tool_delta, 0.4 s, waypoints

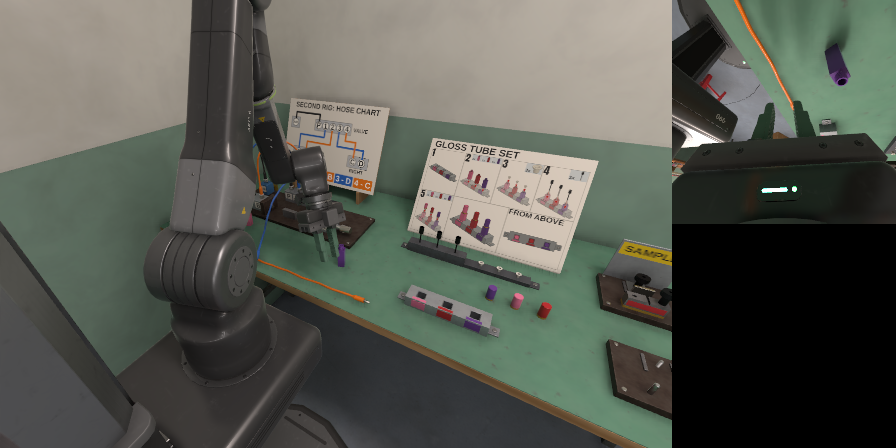R -27 470 589, 17 91 -37, 74 13 66, 25. Base. Camera 562, -1 54 84, 100 2 0

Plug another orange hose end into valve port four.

R464504546481496493500 B500500500
